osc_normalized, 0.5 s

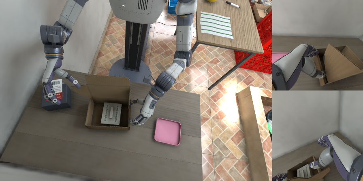R 622 -181 1042, 41 68 -61, 83 -55 -5, 78, tips 15 0 124, 21 93 125, 4 94 125, -13 93 121, -28 94 107. L 605 78 894, 11 -66 -74, -98 -19 3, 70, tips 18 -4 124, 21 -89 125, 4 -89 125, -13 -90 122, -27 -90 109. Base. Camera 819 74 1583, -44 1 -90, -16 98 9

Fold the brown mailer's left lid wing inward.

[-0.588, 0.018, -0.278, 0.116, 0.078, -0.300, -0.61, 0.000, 0.000, 0.000, 0.000, 0.000, 0.000, 0.000, 0.000, 0.000, 0.000, 0.000, 0.000, 0.000, 0.000, 0.000, 0.000, 0.000, 0.000, 0.000, 0.000, 0.000, -0.50, 0.001, -0.007, 0.004, -0.001, -0.006, 0.004, 0.000, 0.000, 0.000, 0.000, 0.000, 0.000, 0.000, 0.000, 0.000, 0.000, 0.000, 0.000]
